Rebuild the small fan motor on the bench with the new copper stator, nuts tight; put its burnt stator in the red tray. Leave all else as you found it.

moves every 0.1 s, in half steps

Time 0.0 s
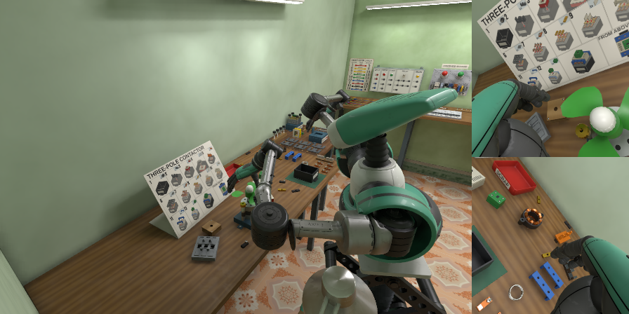C526 R619631600500600500404500527096t515488623i521606624m504606625r487607622l472604602e591577535 L509642470500600500596500473096t515512623i521394624m504394625r487393622l472396602e523610380

hold
R502492500e506488498 L502492500e504518506
R502478500e514464492 L502474500e513540516
R502464498500500502500e520442487 L502460500500500502500e523548523
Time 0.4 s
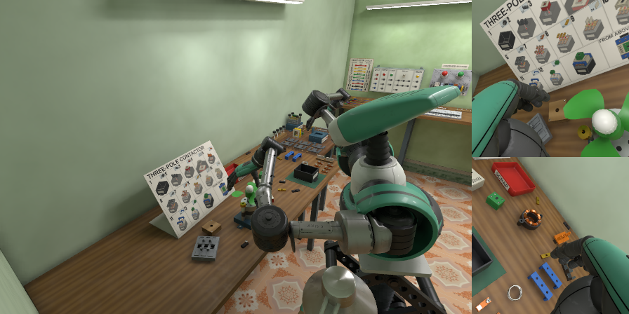C526 R619628600500600500404500527096t515488623i521606624m504606625r487607622l472604602e592574535 L509638470500600500596500473096t515512623i521394624m504394625r487393622l472396602e523614382

R502460498e518438487 L502460498e531544525
R502468498500500500500e514450490 L500472498500500500500e533544527
R498486500500500498500e506472494 Le531552529
L496504502
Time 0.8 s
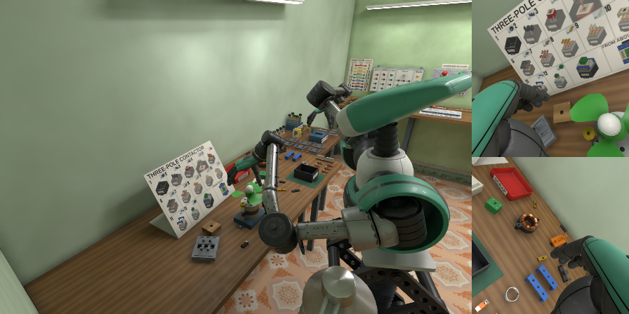C526 R619623600499600500404500527096t515488623i521606624m504606625r487607622l472604602e595563532 L510634470500600499596500473096t515512623i521394624m504394625r487393622l472396602e530623387

R496502502 L498504502
L500500500500500500500
hold
hold
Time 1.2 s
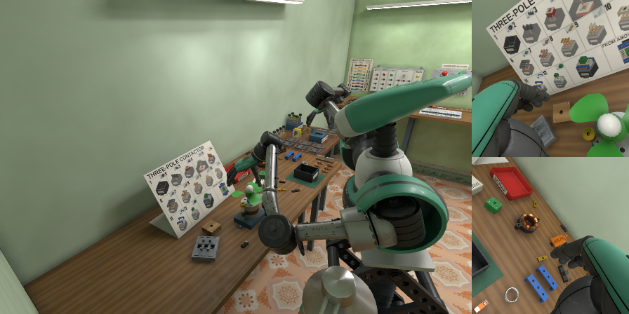C526 R618623600500600500404500527096t515488623i521606624m504606625r487607622l472604602e595563532 L509634470500600499596500473096t515512623i521394624m504394625r487393622l472396602e530625388

L500498500
R502502498500498498500
R502504496500496496500
R504506492500494492500
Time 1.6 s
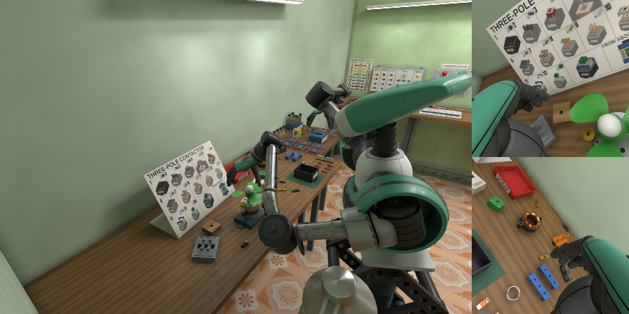C526 R619623600501600500403501526096t515488623i521606624m504606625r487607622l472604602e595564532 L509634470500600499596500473096t515512623i521394624m504394625r487393622l472396602e530625388

R506508490498492490500
R508510488498488488500e496500498
R510514486498486488500e498498496 Le502506504
R511514484498484486500e494500496
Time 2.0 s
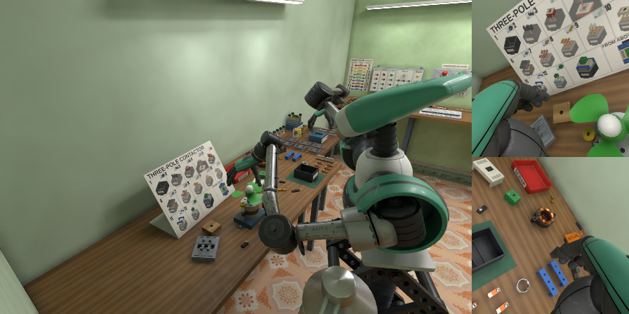C526 R621626597510599499402510517096t515488623i521606624m504606625r487607622l472604602e593564532 L509634470500600499596499473096t515512623i521394624m504394625r487393622l472396602e531625388

R513516482495480482500e490508498
R515516479495476480500e488506496
R519518477495474478500e486510496
R521516475493472476500e484512497
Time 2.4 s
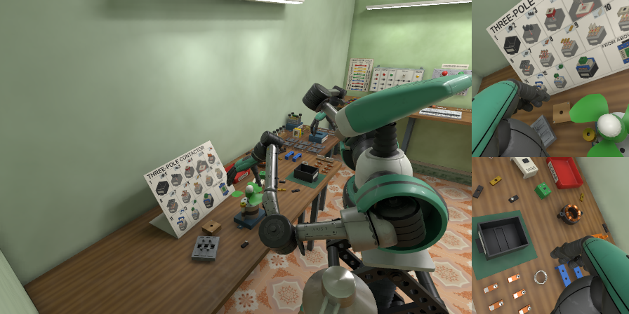C526 R625630592525597499403525499096t515488623i521606624m504606625r487607622l472604602e591566531 L509634470500600499596500473096t515512623i521394624m504394625r487393622l472396602e531625389

R525516473491470476500e484512497
R527514471489466474500e484510495
R529512469487464474500e482512495
R533510469483460473500e480518495
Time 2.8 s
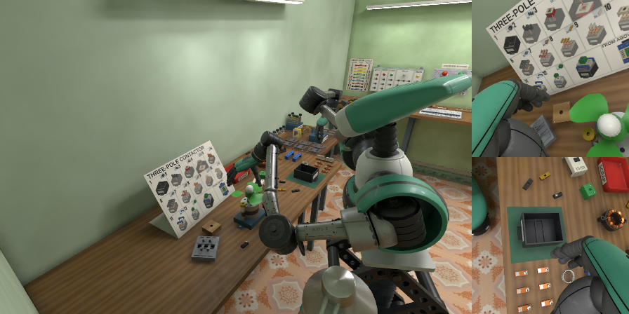C526 R632633586543590500413541473096t515488623i521606624m504606625r487607622l472604602e587568530 L509634470500600499596500473096t515512623i521394624m504394625r487393622l472396602e531625389

R535506469481458473500e480518495
R537502469477456471500e480516493
R539496469475454471500e480514491
R541492469471450473500
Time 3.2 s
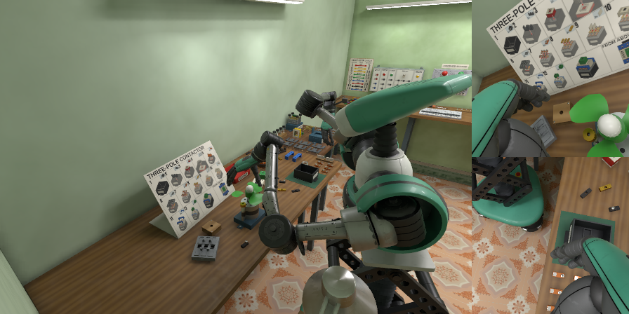C526 R641633580560580503437550440096t515488623i521606624m504606625r487607622l472604602e583571529 L509634470500600499596500473096t515512623i521394624m504394625r487393622l472396602e531625389

R541486471465450473500
R539480475461448471500
R537474477457448471500e476522487
R535468481451450472500
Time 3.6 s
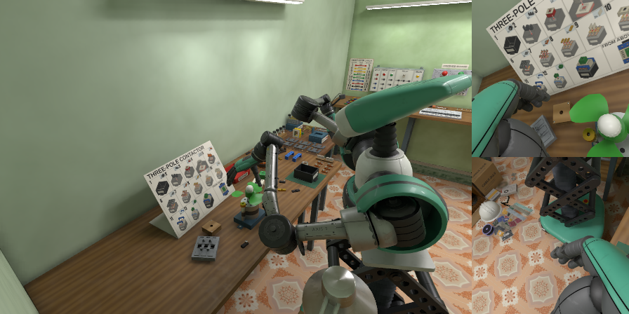C526 R649628575573568507475537410096t515488623i521606624m504606625r487607622l472604602e578576526 L509634470500600499596500473096t515512623i521394624m504394625r487393622l472396602e531625389

R533462485447452472500
R532454489443454470500
R526448493441458468500e478528487
R520442501443462466500e477522481
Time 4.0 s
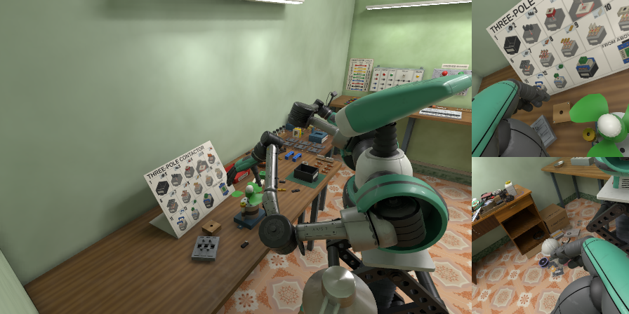C526 R656618573584554508510498401096t515488623i521606624m504606625r487607622l472604602e573582524 L509634470500600499596500473096t515512623i521394624m504394625r487393622l472396602e531625389

R516438509447464462500e479522483
R511434518453466458500e479520481
R503432528462466453500e481508477
R495430538474462451500e481506475
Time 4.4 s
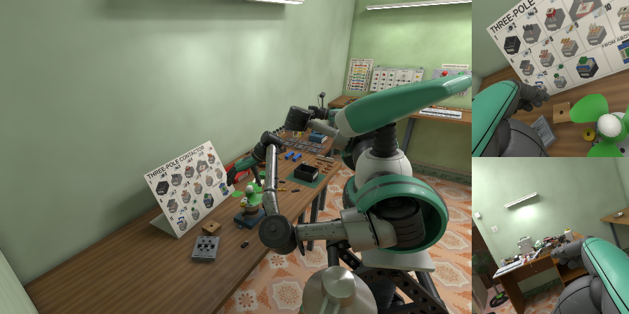C526 R658603578594530517528461412096t515488623i521606624m504606625r487607622l472604602e569585520 L509634470500600499596500473096t515512623i521394624m504394625r487393622l472396602e531625389

R488432548486456450500e483498473
R478434559496448454500e485490471
R466444567507438460500e485484467
R456454572515430469500e487476464
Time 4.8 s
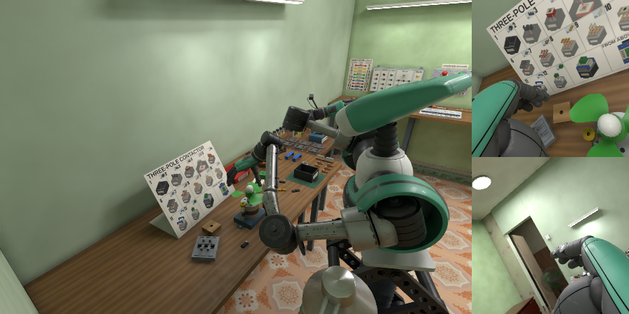C526 R652590592585502552546449427096t515488623i521606624m504606625r487607622l472604602e566583514 L509634470500600499596500473096t515512623i521394624m504394625r487393622l472396602e531625388

R448470570519424483500e491470462 Le498500500
R442482566520422497500e493466460
R438500560516422509500e495468462
R434512552513426522500e497468462
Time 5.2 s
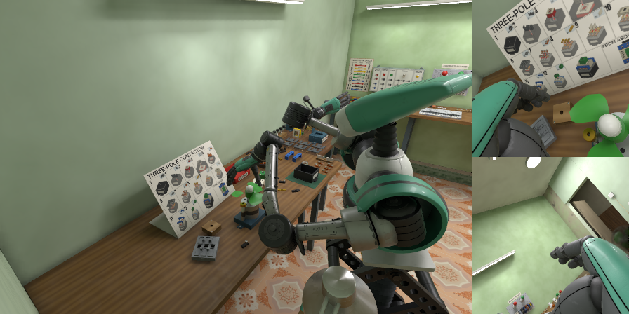C526 R638587607546493588578456456096t515488623i521606624m504606625r487607622l472604602e564577506 L509634470500600499596500473096t515512623i521394624m504394625r487393622l472396602e531625388

R431526544505428532500e497468458
R431540534497432540500e501466460
R437554522486440549500
R450568508474452553500e499480460
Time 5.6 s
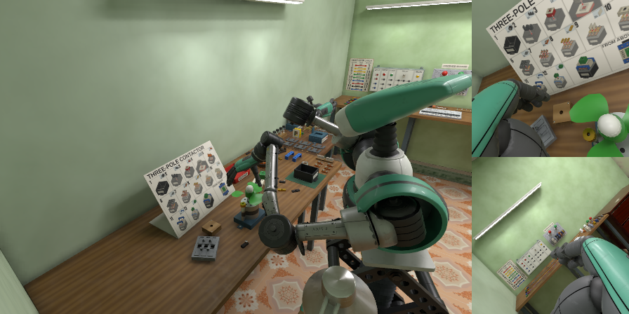C526 R624595614507502600597478493096t515488623i521606624m504606625r487607622l472604602e564571498 L509634470500600499596500473096t515512623i521394624m504394625r487393622l472396602e531625388

R472570493464470551500e499484464
R495568476455486544500e497494470
R515562463453500536500
R530554451451512530500e491508480
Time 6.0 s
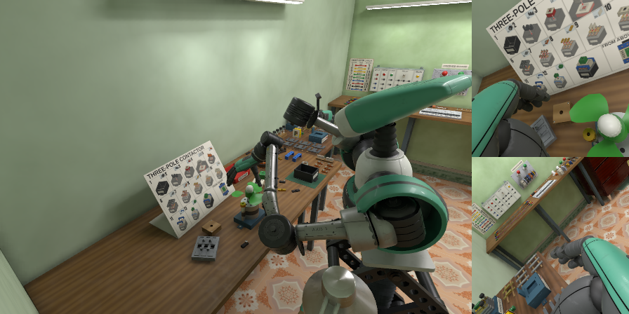C526 R621612608490533594599514506096t515488623i521606624m504606625r487607622l472604602e563569492 L509634470500600499596500473096t515512623i521394624m504394625r487393622l472396602e531625389

R536542443451516524500
R542530435451520518500
R536518433450518514500e488526496
R526504437450510510500e488532506
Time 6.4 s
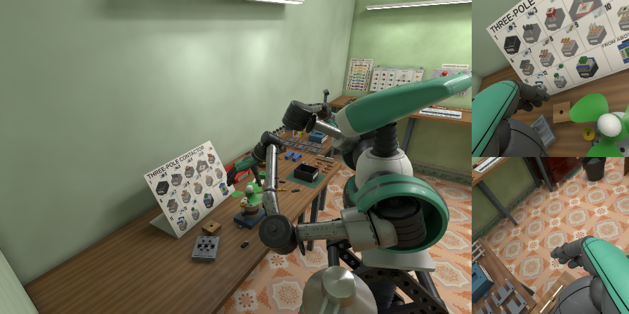C526 R629618594496563578596524486096t515488623i521606624m504606625r487607622l472604602e562572489 L509634470500600499596500473096t515512623i521394624m504394625r487393622l472396602e531625388

R508488452450492506500e489538518
R487470476456472502500e491536526
R470458499466452497500e493536534
R459450515476440491500e497534532
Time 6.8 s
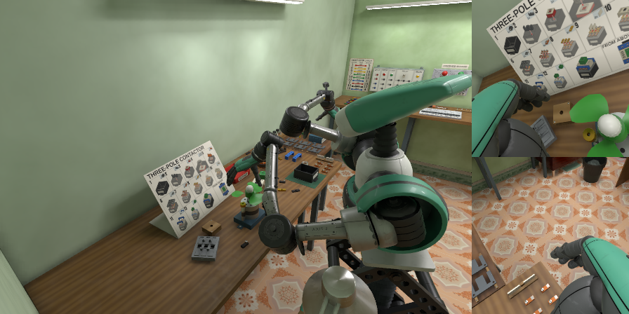C526 R627614589484580557597522496096t515488623i521606624m504606625r487607622l472604602e560579494 L509634470500600499596500473096t515512623i521394624m504394625r487393622l472396602e531625388

R453446522482432487500e497534532
R447440522487428480500e501530532 L500498500
R445440520493424476500e501534530
R441438516495420472500e501534528
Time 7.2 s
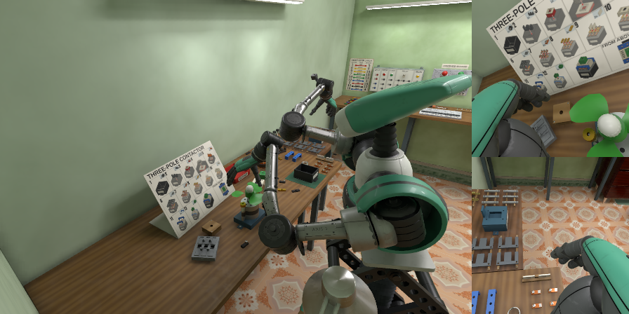C526 R614601592471589534587510549096t515488623i521606624m504606625r487607622l472604602e559587500 L509634470500600499596500473096t515512623i521394624m504394625r487393622l472396602e531625389

R438438510497418466500e503532528
R438442506501416460500e503532524
R436444502502416456500e505532526
R434446496502416450500e507530526
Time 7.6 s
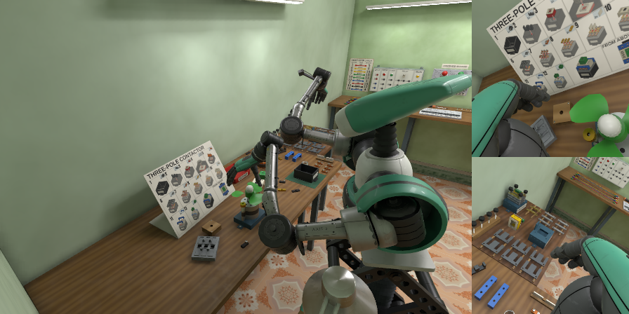C526 R601589593483597519543490590096t515488623i521606624m504606625r487607622l472604602e560593506 L509634470500600499596500473096t515512623i521394624m504394625r487393622l472396602e531625389

R432452492504414446500e507532524
R432456492508412442500e511536528
R430462494510412438500e515542533
R426470499514410431500e521550541
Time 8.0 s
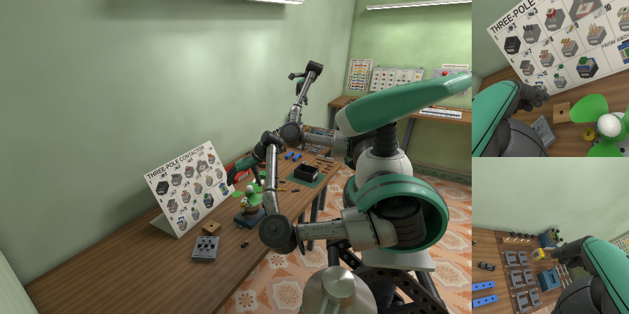C526 R588581591514596523475481595096t515488623i521606624m504606625r487607622l472604602e563601512 L509634470500600499596500473096t515512623i521394624m504394625r487393622l472396602e531625388

R426482509518414433500e530558549
R433494520520428445500e540564555
R447504530521448465500e548562556
R461508535521464483500e556560556
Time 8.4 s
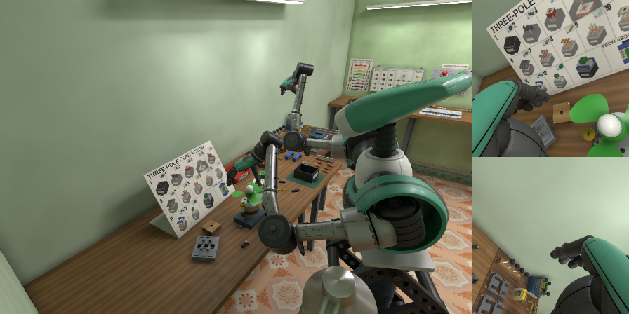C526 R575579596530583547429486569096t515488623i521606624m504606625r487607622l472604602e570613523 L509634470500600499596500473096t515512623i521394624m504394625r487393622l472396602e531625389

R471506535520474499500e564554556
R475504531516480509500e570548552
R477502525515484516500e572542548
R477500519513486518500e574536545
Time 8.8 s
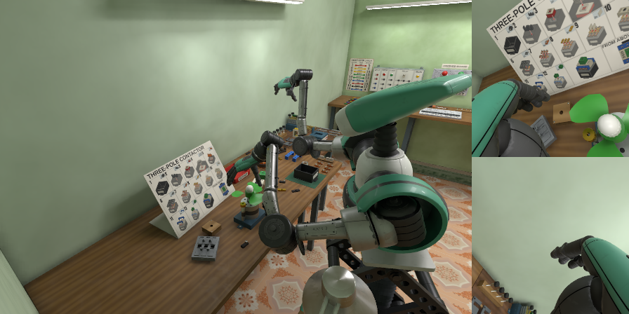C526 R570580602521578559422477558096t515488623i521606624m504606625r487607622l472604602e584623533 L509634470500600499596500473096t515512623i521394624m504394625r487393622l472396602e531625388

R474500511509486518500e575528541
R472500501505484518500e575520537
R472500491501482518500e575514533
R469504483499480516500e573508529
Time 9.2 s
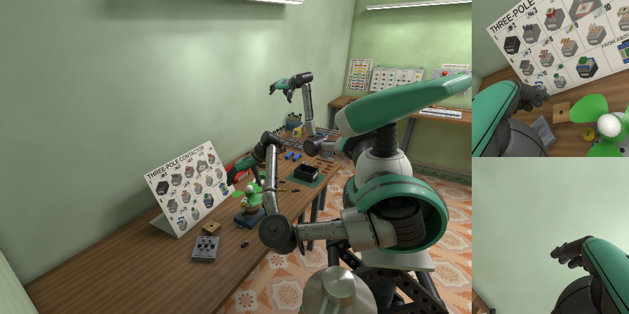C526 R562581602504577563418467547096t515488623i521606624m504606625r487607622l472604602e599628541 L509634470500600499596500473096t515512623i521394624m504394625r487393622l472396602e531625389

R469506477494480514500e571502526
R467510471492480510500e567496524
R467514465488482508500e563490522
R469518461486482506500e559486518
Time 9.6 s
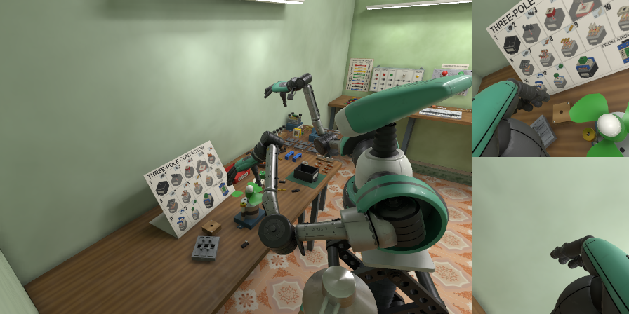C526 R555585596492581558414465538096t515488623i521606624m504606625r487607622l472604602e613627546 L509634470500600499596500473096t515512623i521394624m504394625r487393622l472396602e531625389

R470518457484482505500e557482514
R474520455482484503500e550480512
R476524453480484501500e546476512
R478526451478486499500e544476510
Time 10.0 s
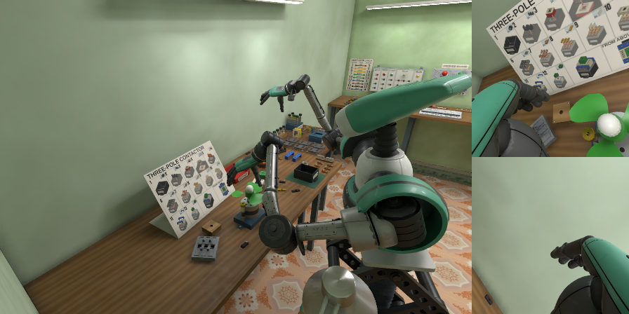C526 R550590586487588546410470531096t515488623i521606624m504606625r487607622l472604602e624623549 L510634470500600499596500473096t515512623i521394624m504394625r487393622l472396602e531625388

R480526451478488499500e540474509
R482526451478490497500e534474507
R486530450478490495500e530476505
R490528452478492495500e526472505
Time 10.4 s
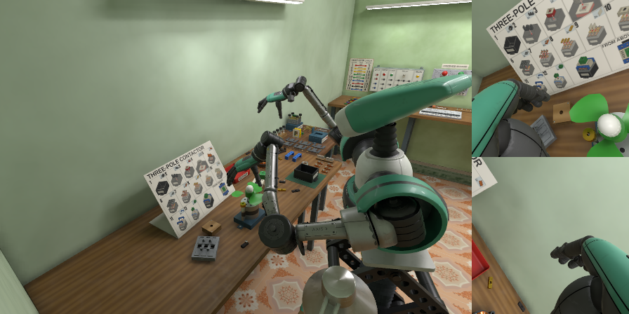C526 R546597575487594531407478529096t515488623i521606624m504606625r487607622l472604602e631618550 L509634470500600499596500473096t515512623i521394624m504394625r487393622l472396602e531625389

R492526456478494493500e524476503
R493526458480494493500e520474503
R495522460482494493500e518478501
R497524462482496493500e514480502
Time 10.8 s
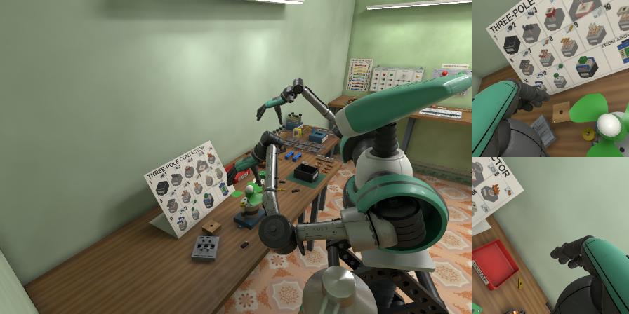C526 R545602566492598517405487527096t515488623i521606624m504606625r487607622l472604602e636613551 L509634470500600499596500473096t515512623i521394624m504394625r487393622l472396602e531625389

R499518466482498493500e514478502
R499520468484498493500e510482502
R499516472486498494500e510484500
R501514476488500494500
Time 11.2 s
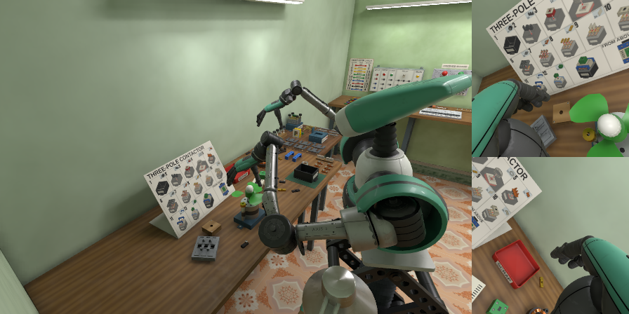C526 R545606559496600506404495527096t515488623i521606624m504606625r487607622l472604602e638609551 L509634470500600499596500473096t515512623i521394624m504394625r487393622l472396602e531625389

R503510480490500494500
R501512482492500494500
R500506486494500496500
R500506490496500498500e504492500
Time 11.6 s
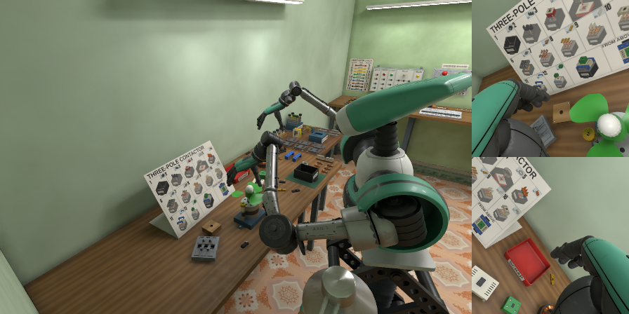C526 R545608556500600501404499527096t515488623i521606624m504606625r487607622l472604602e639606551 L509634470500600499596500473096t515512623i521394624m504394625r487393622l472396602e531625388

hold
hold
hold
hold
R500500498
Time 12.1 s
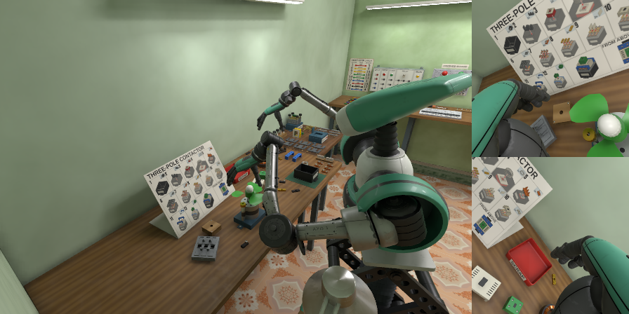C526 R545608555500600500404500527096t515488623i521606624m504606625r487607622l472604602e640606551 L509634470500600499596500473096t515512623i521394624m504394625r487393622l472396602e531625388

B500496498
B499488494
B498478488
R504502510498500500500 B497468483
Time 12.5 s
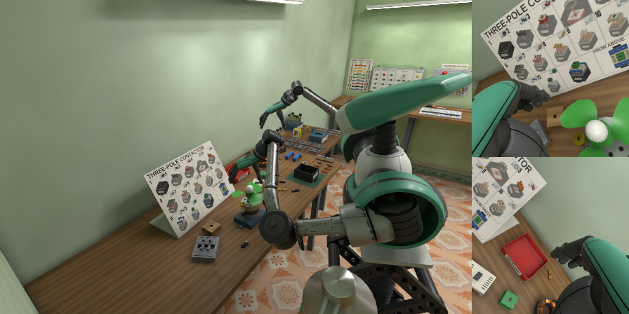C526 R550608561500600501405500530096t515488623i521606624m504606625r487607622l472604602e643606555 L512634477500600500596500471096t515512623i521394624m504394625r487393622l472396602e532625394

B497460478
B496454475
B496450473
B495449472
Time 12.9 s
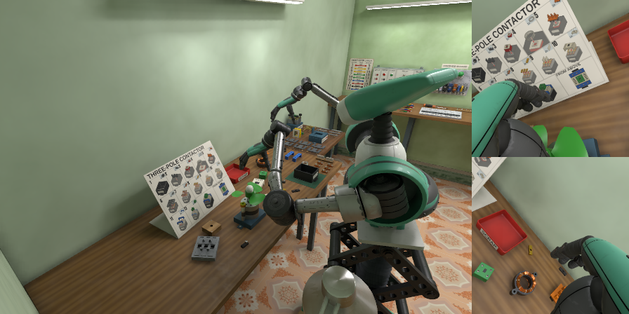C526 R568608586500600500407500537096t515488623i521606624m504606625r487607622l472604602e659606571 L524634505500600499593500464096t515512623i521394624m504394625r487393622l472396602e537625418

B496449472
B496452473
B496457476
B496464480
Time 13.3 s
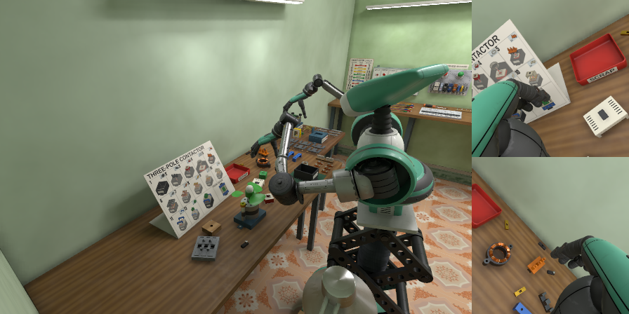C526 R588609608500600500410500543096t515488623i521606624m504606625r487607622l472604602e678606586 L538634531500600499590499457096t515512623i521394624m504394625r487393622l472396602e544625443

B498472485
B499481490
hold
hold
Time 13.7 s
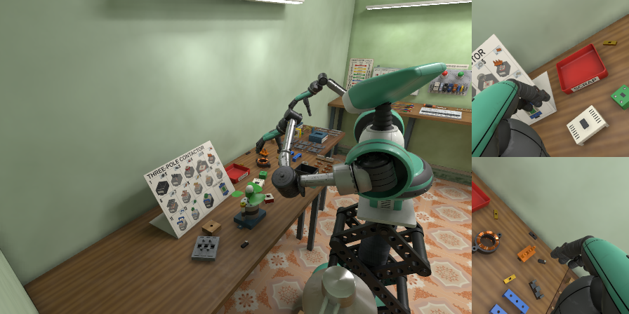C526 R595609615499600500411500546096t515488623i521606624m504606625r487607622l472604602e686606593 L543634539500600499589500455096t515512623i521394624m504394625r487393622l472396602e548625454

hold
hold
hold
hold
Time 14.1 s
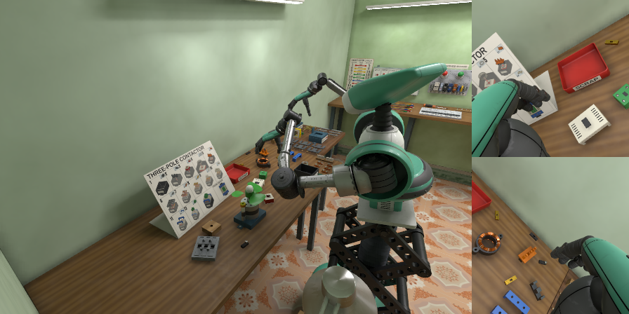C526 R594608614500600500411500545096t515488623i521606624m504606625r487607622l472604602e686606592 L542634538500600499589500455096t515512623i521394624m504394625r487393622l472396602e548625453

hold
Li501500500r500507501l500501501
Li502500500m501500500r500533498l502518507
Li502500500m502500500r502561474l505549500
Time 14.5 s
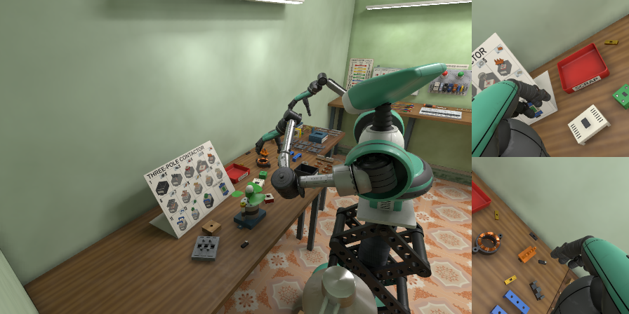C526 R594608614500600500411500546096t515488623i521606624m504606625r487607622l472604602e686606593 L542634538500600499589500455096t515512623i522395624m505394625r487416622l473407607e548625454

Lr502554453l507562474
Lr504530452l505543454
Lr502507473
Lr500501492l501500480
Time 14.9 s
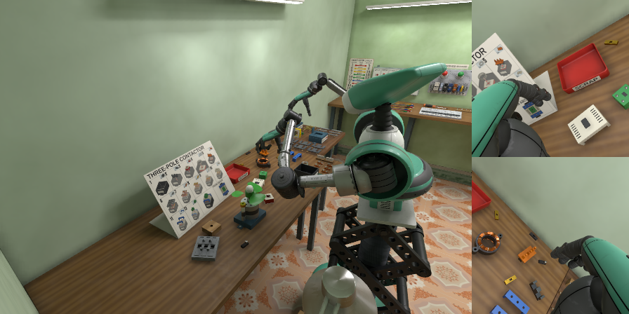C526 R594608614500600500411500546096t515488623i521606624m504606625r487607622l472604602e686606592 L542634538500600499589500455096t515512623i523394624m506394625r490460571l478461565e548625454

Lr500500495
Rt504502501i500502499 Ll500500496
Rt531521502i501510496m500507499r500502499 Lr500499497
Rt555551491i503526485m500518496r499512496l498503498 Ll500500499
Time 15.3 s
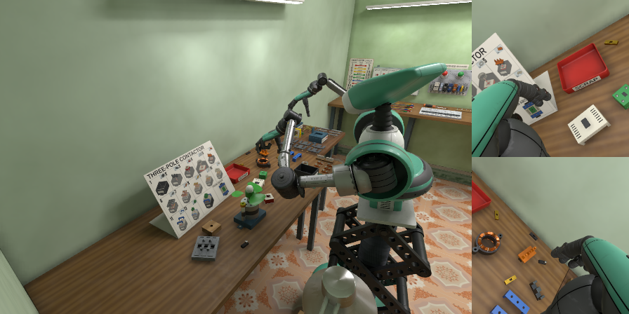C526 R594608614500600500411500546096t524492625i521607624m504608625r487607621l472604602e686606592 L542634538500600499589500455096t515512623i523394624m506394625r490460567l478461560e548625454

Rt554578471i505533477m500531489r497520491l494509493 Lr500500499
Rt519588454i505527478m500537480r496532480l490515487
Rt489567461i503517483m500524485r496524482l490517483
Rt480537477i501508491m501511491l494511488
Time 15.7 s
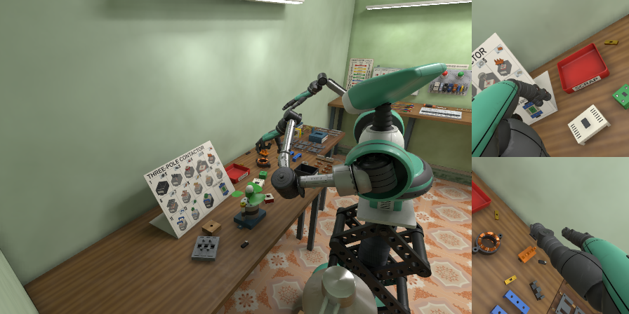C526 R594608614500600500411500546035t568594580i526640601m504649607r483641602l462619591e686606592 L542634538500600499589500455096t515512623i523394624m506394625r490460566l479461559e548625454

Rt489512493i501503497m501504496r499501499l498503496
Rt495499504i501494506m500484512r500491508l499502498
Rt491491512i502485513m500426518r503451522l501481512
Rt484485515i502475518m501394483r506408499l509440510
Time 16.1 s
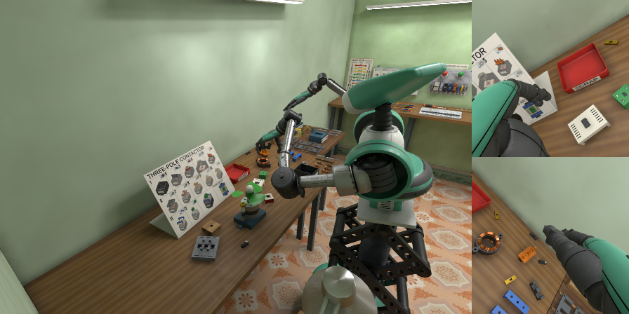C526 R594608614500600500411500546017t558597582i528635607m504624622r483626613l461616593e686606592 L542634538500600499589500455096t515512623i523394624m506394625r490460566l479461559e548625454

Rt476483512i502482512m501416446r507410453l516420480
Rt482488506i501489506m501463446r505449438l513442453
Rt489492503i500491504l509479459
Rt497497500m500500493l503499482
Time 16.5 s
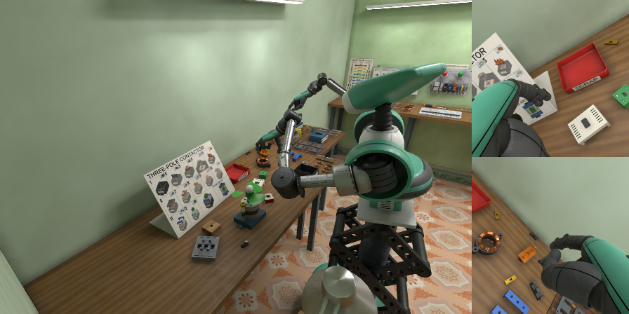C526 R594608614500600500411500546000t533580595i529612620m505539569r490537561l478536560e686606592 L542634538500600499589500455096t515512623i523394624m506394625r490460566l479461559e548625454

Rt499497501m500501495r500500496l501501495
R496502486500498502500m500501496l500501496 L496498490500514500500t500495501i501508501m500505500e487490476
R485510461500492504500t500499500r500500499l500500498 L485496472500546500500t500490501i501514501m500511500e472488435
R474520431500486506500l500500498 L474494455500576500500t500489501i500514501m500512500e469498401
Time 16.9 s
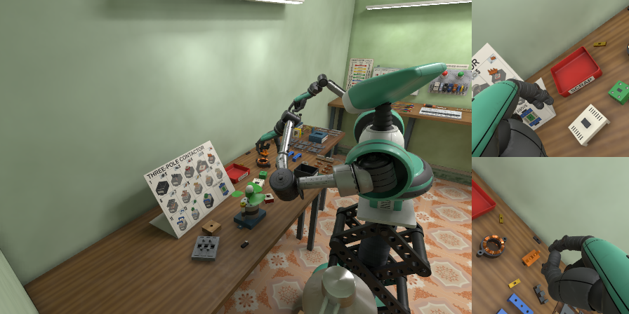C526 R592610610498600500409498542000t533578595i529610622m505540564r490537558l478537556e685608592 L541634535500600499578500438086t515505624i524406626m506402625r490460566l479461559e545623448

R463526403500482510500 L470494441500594498500t500487500i500512500m500512500
R458530389500480512500 L468492437500602498500t500488500i500511500m500512500
R456532387500478512500 L468490437502606500500t500488500i500511500m500512500
R458534389500478512500 L466490439502608500500t500487500i500511500m500512500
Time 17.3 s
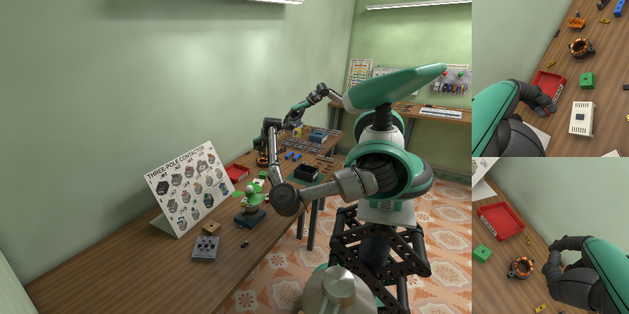C526 R583616587490599500405490529000t533578594i529610622m505540564r490537558l478537555e684613592 L534632522499600499517499402057t515490624i524420626m506417625r490460566l479461559e542625428

R458532389500478512500 L466492439502606498500t500489500i500505500m500511500
R456534387498478514500 L466492439502606498500t500497500i500504500m500505500
R456534387498478514500 L466492437500606500500t500498500m500504500
R456532387498478514500 L468492439500608500500t500498500i500503500
